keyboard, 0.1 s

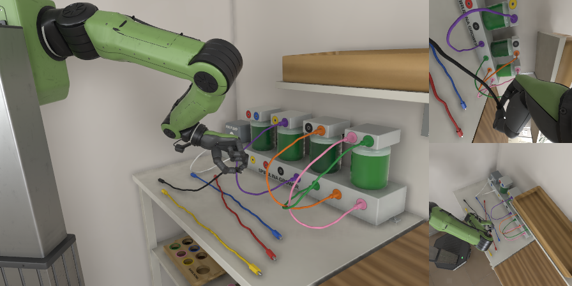R 50 324 820, 41 68 -61, 88 -13 46, 4, tips 18 32 108, 18 55 110, 7 46 62, -11 44 55. Base. Camera 508, -2 28 96, 100 6 0

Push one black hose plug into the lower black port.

> a1 f3 w8 i1 q1 j1 x4
